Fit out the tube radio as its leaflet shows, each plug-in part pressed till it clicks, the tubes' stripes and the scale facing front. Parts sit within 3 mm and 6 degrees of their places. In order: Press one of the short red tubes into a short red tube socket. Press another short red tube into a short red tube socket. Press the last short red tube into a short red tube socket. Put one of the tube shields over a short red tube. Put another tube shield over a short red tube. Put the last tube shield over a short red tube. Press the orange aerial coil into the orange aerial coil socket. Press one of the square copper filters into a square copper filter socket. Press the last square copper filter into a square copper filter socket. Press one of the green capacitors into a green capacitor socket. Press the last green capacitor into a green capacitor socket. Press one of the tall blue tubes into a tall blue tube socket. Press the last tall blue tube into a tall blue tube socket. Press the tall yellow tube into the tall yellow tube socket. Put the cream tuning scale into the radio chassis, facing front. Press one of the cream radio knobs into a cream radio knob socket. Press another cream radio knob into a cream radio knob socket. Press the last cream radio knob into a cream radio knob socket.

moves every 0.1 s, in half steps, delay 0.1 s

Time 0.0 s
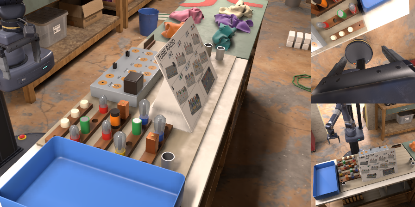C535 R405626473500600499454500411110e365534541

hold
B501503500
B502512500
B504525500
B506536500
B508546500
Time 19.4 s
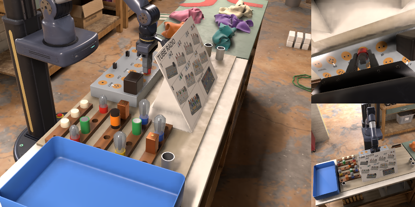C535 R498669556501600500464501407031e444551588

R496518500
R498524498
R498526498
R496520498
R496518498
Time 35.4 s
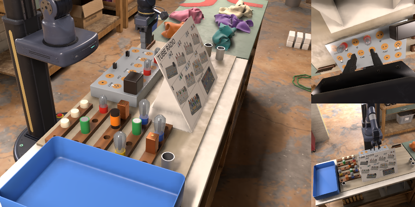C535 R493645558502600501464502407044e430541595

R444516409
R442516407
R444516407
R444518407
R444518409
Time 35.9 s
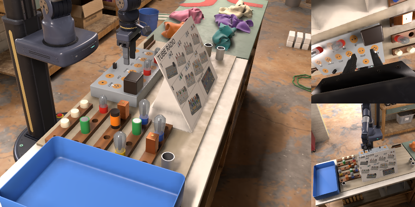C535 R478650532502600501464502407044e428544582

R444516407
R444516407
R444518409
R446518411
R458522431
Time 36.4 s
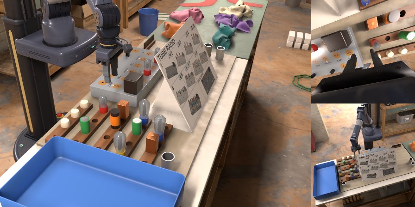C535 R463655506502600501464502407044e424551568

R469524452
R485522476
R495520493
R500512502
hold
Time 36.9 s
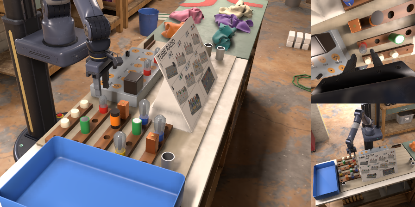C535 R459661500502600501464501407044e424555562

R500500502
hold
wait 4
R500500504
hold
R500498502
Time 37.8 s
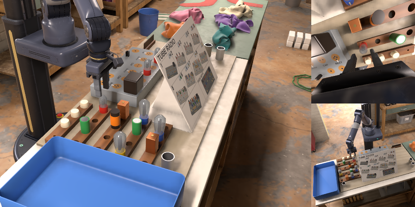C535 R459661500502600501464501407044e424555562

hold
hold
R498530500
R498562500
R498574500
R498568500
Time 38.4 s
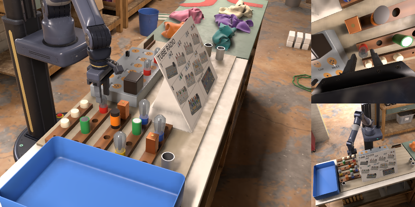C535 R459672500501600501464501407044e427560558

R498550500
R500528502
R500510502
R500502502
hold
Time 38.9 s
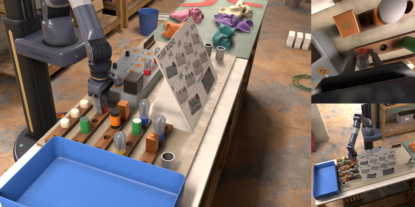C535 R459680500502600501464501407044e428564555

R498498500500500500460
R498498500500500500460
R500498502500500500460
R500498502500500500465
hold
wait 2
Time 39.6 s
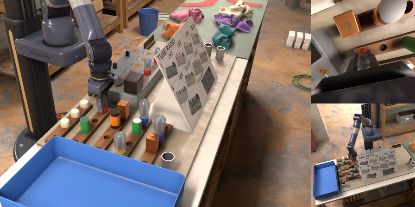C535 R459679500501600501464501407031e428564555

hold
R500482502
R500462504
R503440512
R509428527
R518430552
R526440573
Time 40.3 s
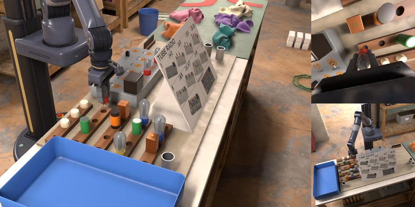C535 R460666504502600500464501407031e426554564

R532456588
R535470595500500500500
R537480597
R537488597
R535492597
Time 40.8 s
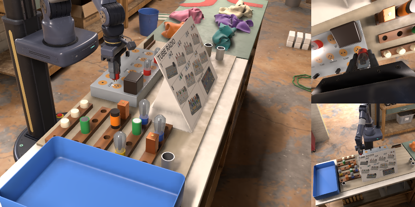C535 R470657529501600500464500407031e426544581

R535494597
R537494599
R537494597
R535494597
R535494597
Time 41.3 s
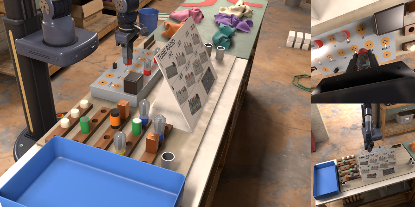C535 R480655556501600500464500407031e428540594

R537494597500500500500
R537494597
R537494597
R537496595
R537496597
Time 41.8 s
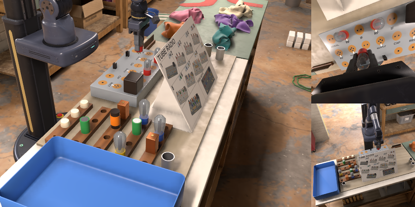C535 R491654583501600499464500407031e430539605

R536494593
R529494578
R523498559
R512506532
R503512510
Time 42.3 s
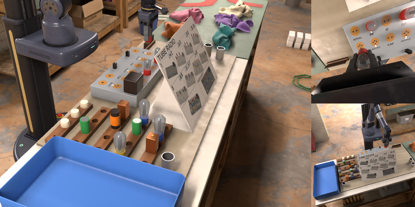C535 R499653604501600500464500407031e434540612

R498510500
R498506498
hold
hold
hold
